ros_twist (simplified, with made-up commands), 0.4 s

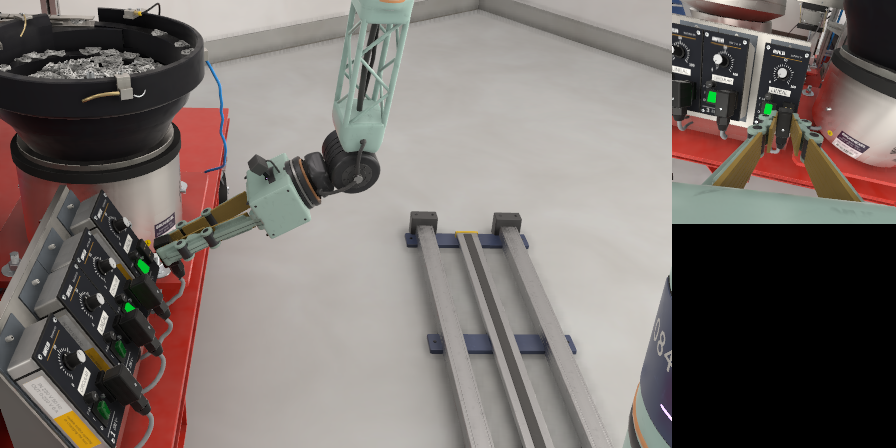R 672 -702 396, 88 6 -47, 9 -100 3, 25. Base. Camera 477 590 1179, -6 -87 -49, -100 4 4

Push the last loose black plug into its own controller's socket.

twist: {linear: {x: 0.005, y: -0.006, z: 0.011}, angular: {x: 0.06, y: 0.03, z: -0.17}}
gripper: {position: 0.000}
cmd_vel: {linear: {x: 0.000, y: 0.000}, angular: {z: 0.000}}
